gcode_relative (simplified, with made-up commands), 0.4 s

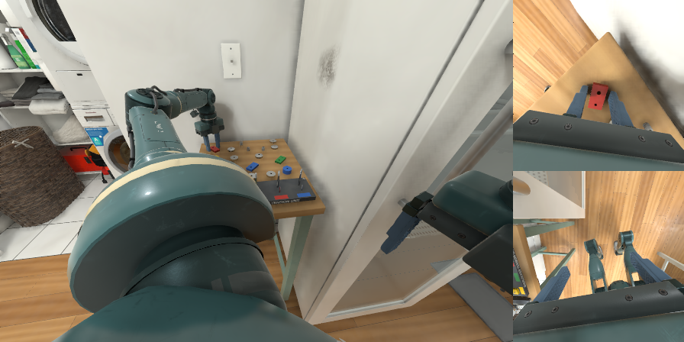R 283 56 167, 0 0 -100, 0 -100 0, 110. L 183 781 15, 0 0 -100, 95 32 0, 39. Base. Head 65 36. Camera 67 79 379, 34 73 -59, 90 -43 0

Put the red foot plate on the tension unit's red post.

T2 G91 G1 X-0.6 Y0.4 Z-0.9 A0.0 B0.0 C0.0 S30.7
